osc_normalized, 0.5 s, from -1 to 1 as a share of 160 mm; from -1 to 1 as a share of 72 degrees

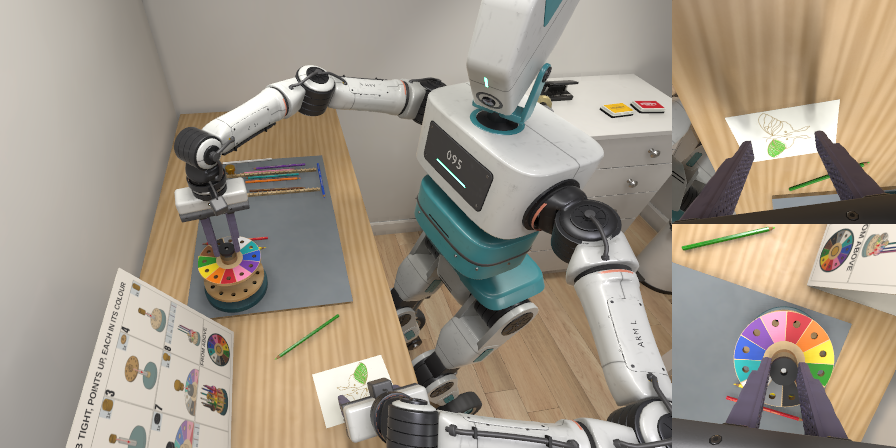R 613 -117 995, 0 0 -100, 100 -8 0, 32. L 448 256 892, -6 -50 -87, 99 -12 0, 76. Base. Camera 622 487 1640, -29 -64 -71, -92 39 2

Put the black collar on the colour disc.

[-0.002, 0.002, -0.029, 0.000, 0.000, 0.000, 0.66, 0.000, 0.000, 0.000, 0.000, 0.000, 0.000, -0.19, 0.000, 0.000, 0.000]
